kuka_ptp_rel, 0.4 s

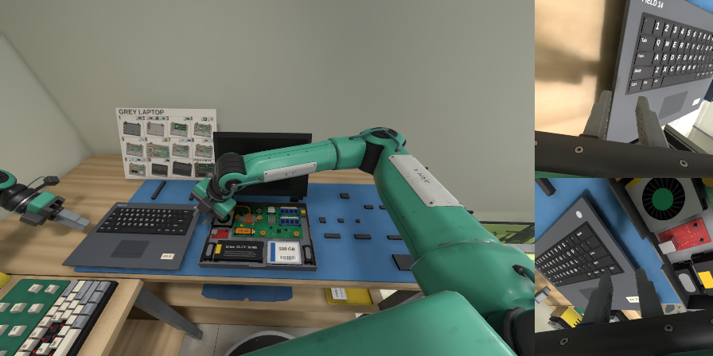R joints 89 22 -93 111 -101 55 -50, 502 102 893, 12 53 -84, -58 -65 -50, 27. L joints 85 67 -95 72 129 -89 -14, 582 474 859, -16 -60 -78, -20 -76 62, 29. Torso joints 542. Base. Camera 138 -16 1340, 73 -17 -66, -23 -97 0

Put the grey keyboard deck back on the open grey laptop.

R: PTP_REL {A1 -0.55, A2 -2.73, A3 -1.66, A4 0.47, A5 -6.99, A6 -4.23, A7 -13.23}
L: PTP_REL {A1 -0.01, A2 -0.05, A3 0.00, A4 -0.09, A5 0.01, A6 -0.03, A7 -0.03}
